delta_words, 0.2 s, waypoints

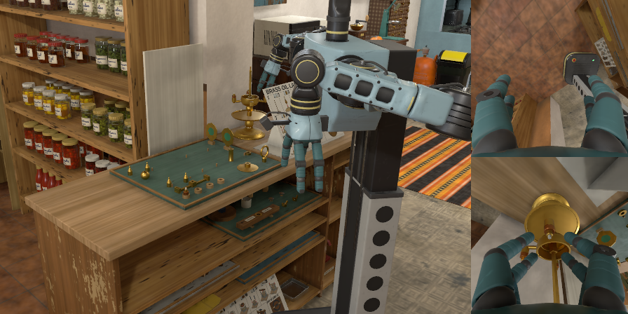R 131 539 2163, -35 93 0, -5 -2 -100, 43, tips 19 -30 131, 19 30 131, -19 27 131, -19 -27 130. L 143 415 956, 0 100 0, -16 0 99, 112, tips 19 66 131, 19 -66 131, -19 -66 131, -19 66 131. Base. Camera 751, 1 37 93, 100 -1 0

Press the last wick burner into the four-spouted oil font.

R right 4 up 32 near 12 cw 2 tipright 3 open 1t500499500i500500500m500502500r500498500 L right 0 tipaway 0 B500500500
